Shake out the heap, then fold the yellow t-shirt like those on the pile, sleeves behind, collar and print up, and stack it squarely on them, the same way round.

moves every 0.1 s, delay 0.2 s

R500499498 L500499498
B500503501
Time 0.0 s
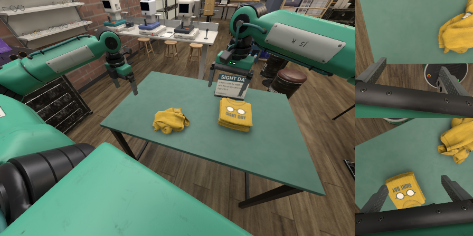C548 R546572352500600500413500550110e608529282 L437590376500600500586500449110e365553320 E530548

B501512504
B503523509
B504534513
R497500502 L497501502 B505543516
B505551519
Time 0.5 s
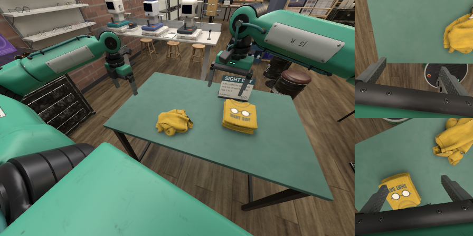C548 R545572352500600500413500549110e608529282 L436590376500600500586500449110e366553321 E530548

B506557521
B506560522
B506561523
B506561523
B506557521
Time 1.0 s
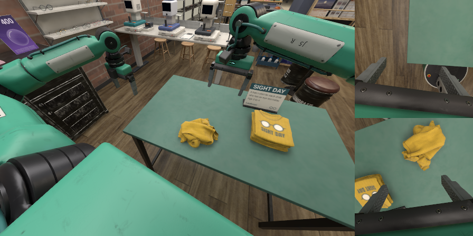C548 R546572352500600500413500549110e611529279 L437590376500600500586499449110e369553319 E530548

B505551519
B504544517
B504535513
B503524509
B501512505
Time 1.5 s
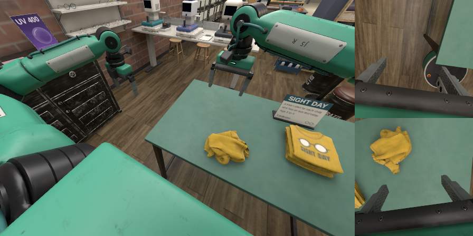C548 R546572351500600500413500550110e611529280 L437590376501600500586499449110e368553319 E530548

hold
hold
hold
hold
L498501500
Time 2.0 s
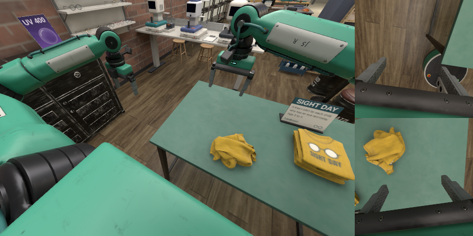C548 R546572352500600500413500550110e608529282 L437589376500600500586500449110e365553321 E530548

hold
hold
R501499498 L501498498
E490500
E465501
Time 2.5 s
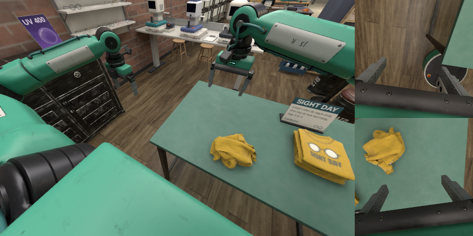C548 R546572352500600500413500550110e608529282 L437590376500600500586500449110e365553320 E530548

E433502
E408502
E401502
E417502
E448502
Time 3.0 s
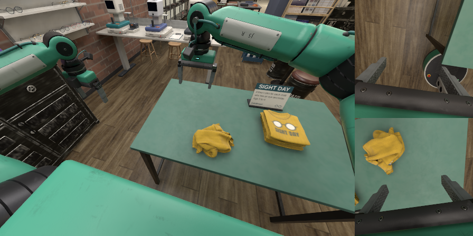C548 R510572360500600500403500523110e589529311 L398590353500600500597500476110e345553279 E514548

hold
hold
hold
hold
hold
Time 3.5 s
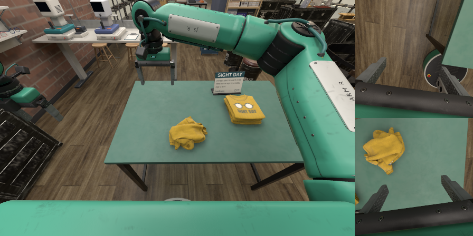C549 R479572359500600500400500500110e567529330 L372590326500600500600500499110e338553242 E500549

hold
R507500496500504500497
R514501493500508500500
R521504490500512500500
R525507488500515500488
R526510487500517500500
R526512487500517500494
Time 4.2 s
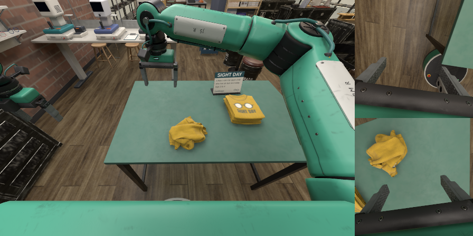C549 R484573357500600500401500511107e573529329 L372590326501600500600499499110e338553242 E500549

R526515487500516500500
R526517487500516500495
R526519487499517500500
R525521487499517500494
R525523487500516500500
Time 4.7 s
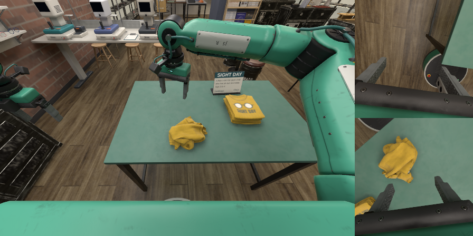C549 R497581350500600501409500541084e588531327 L372590326501600500600499499110e338553242 E500549

R525523487500516500494e524507493
R525524487500517500500
R524525487500517500494
R524526487500516500500
R525527487500516500497
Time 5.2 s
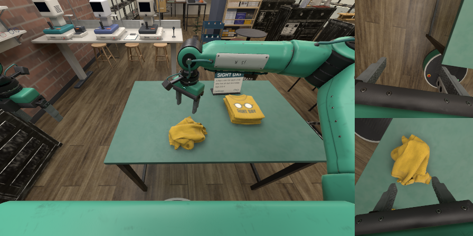C549 R511594344500600500426500568072e602536323 L372590326501600500600499499110e338553242 E500549

R525531487500517500500
R524534487500516500500
R522534488500514500500e516515492
R519532490500513500497
R514525492500510500500
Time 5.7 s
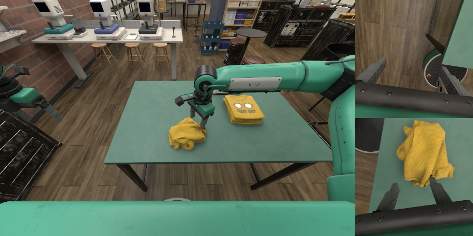C549 R523610337500600500451500587063e614544319 L372590326501600500600499499110e338553242 E500549

R510518494500507500500
R505509496
R502502498
hold
hold
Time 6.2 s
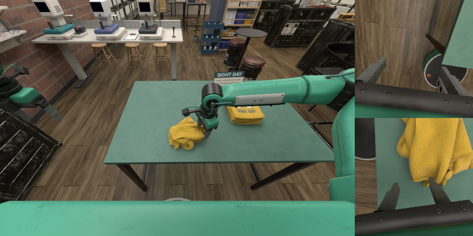C549 R530622334500600500466500594060e619549316 L372590326500600500600500499110e338553242 E500549

hold
hold
R502498499
hold
R501499499
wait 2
R501507499
R502516500
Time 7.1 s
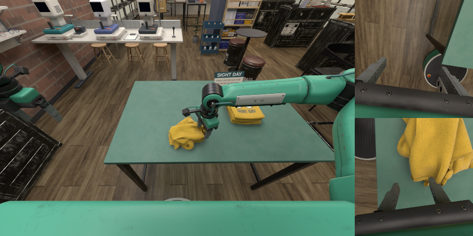C549 R530622334500600500465500594060e620549315 L372590326500600500600500499110e338553242 E500549

R502524500
R502529500
R502529499
R502526499e497512502
R502520500
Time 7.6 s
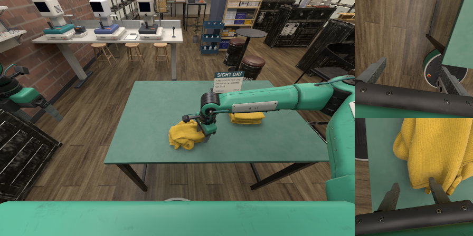C549 R530634334500600500465500594060e619555316 L372590326500600500600500499110e338553242 E500549

R501513500
R501507499
hold
hold
hold
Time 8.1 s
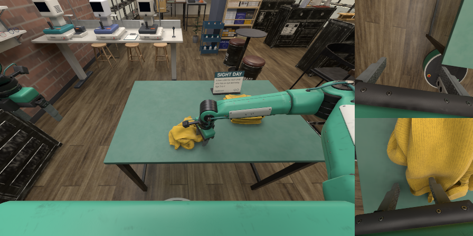C549 R530641334500600500465499594060e618559317 L372589326500600500600500499110e338553242 E500549

R501501499499500500488
hold
hold
hold
R502501498500500499488
hold
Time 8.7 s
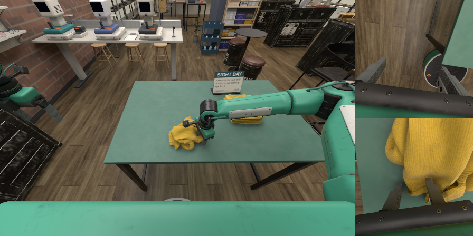C549 R530641335499600500466500594048e618559317 L372589326500600500600500499110e338553242 E500549

hold
hold
R501501498499500500490
R501501498499500500490
R501501499500500500497
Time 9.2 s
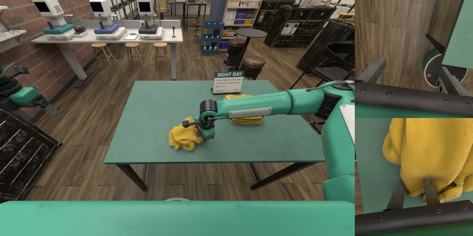C549 R531641334500600501466499594028e618559317 L372589326500600500600500499110e338553242 E500549

hold
hold
hold
R502501498499500500490
R502501498499500500490
R501501498500500499496
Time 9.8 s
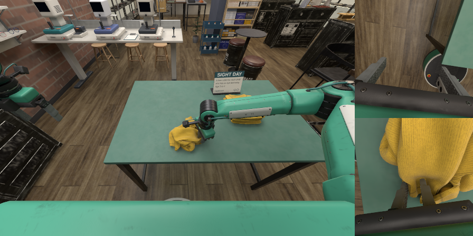C549 R530641335500600501466499594025e618559317 L372589326500600500600500499110e338553242 E500549

hold
R501502498500500500493
R501502499499500500493
R501502498499499500495
R501502498500499500495
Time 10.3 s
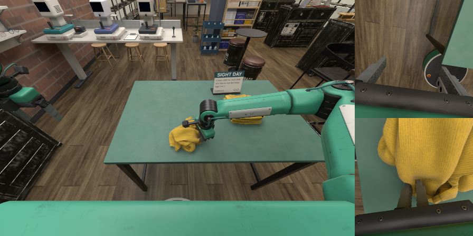C549 R531641334500600501466499594010e618559317 L372589326500600500600500499110e338553242 E500549

R501501499500500500500
hold
hold
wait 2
R499491500
R496478503
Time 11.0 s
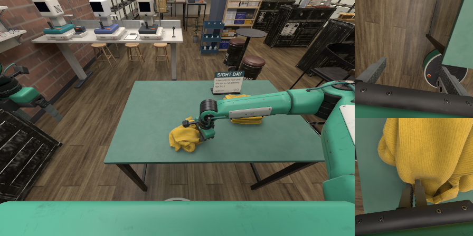C549 R530641335500600500466500594006e618559317 L372589326500600500600500499110e338553242 E500549

R492465506
R490456507
R490453507e491474504
R490453508e492472503
R491452509
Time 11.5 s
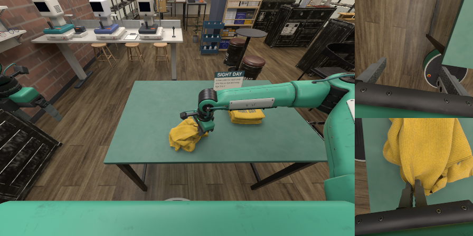C549 R527627337500600500466500594006e617552318 L372589326500600500600500499110e338553242 E500549

R491453508
R491452509502501501500
R492453510504503501500
R492453511506504501500
R492453511508504501500e492474498
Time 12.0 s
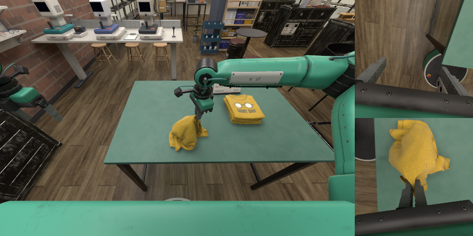C549 R522602342500600501466499594006e613539319 L372589326500600500600500499110e338553242 E500549

R492452511509504501500e491473497
R492452512508505502500e492475496
R493453512508505502490
R494452512509504502500
R494452512509504501500
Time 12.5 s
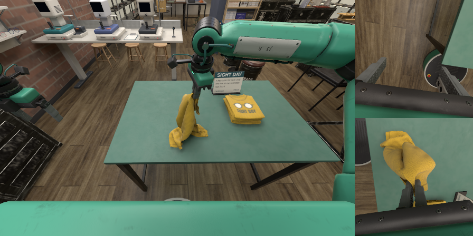C549 R517577348498599515474485595006e609525317 L372590326500600500600500499110e338553242 E500549

R494452513508505501500
R493453513508505502500
R494453513509505502500e488476493
R494452512509504501500
R495451512508504501500
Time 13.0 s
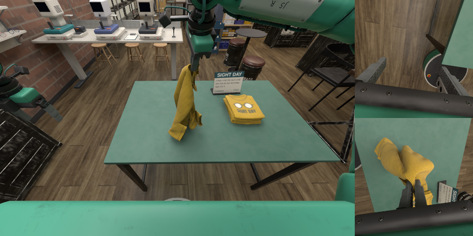C549 R513551356497595530483470594005e603513314 L372590326500600500600500499110e338553242 E500549

R495452513508505502500
R496452514509505502500
R496452514509505501500
R496453513509504501500
R496456512508504502500
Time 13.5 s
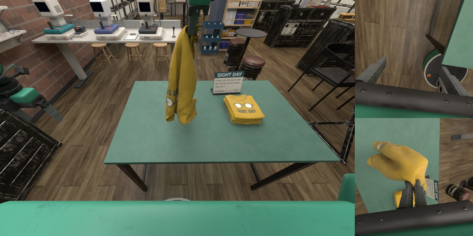C549 R509525363498590544492456589005e596502310 L372590326500600500600500499110e338553242 E500549

R498460511507504502500
R499469508506503501500e487487493
R499478505505502500500
R501488502
hold
